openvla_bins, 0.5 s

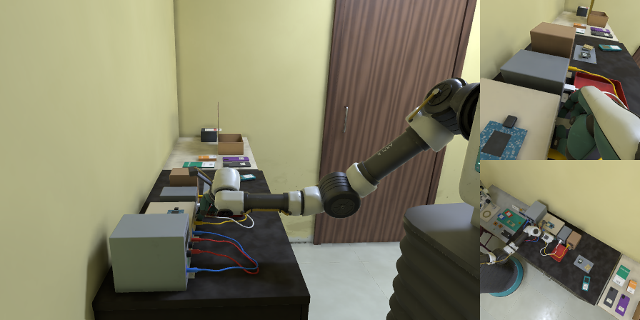R -142 194 1067, -50 84 24, 4 -25 97, 3, tips 13 34 106, 18 57 110, 7 45 63, -10 43 56, -22 42 51. Base. Camera 538, 1 -96 -30

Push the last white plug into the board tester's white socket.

132 129 129 128 128 128 5 123 114 136 124 145 140 128 128 128 128 128 128 128 128 128 128 128 128
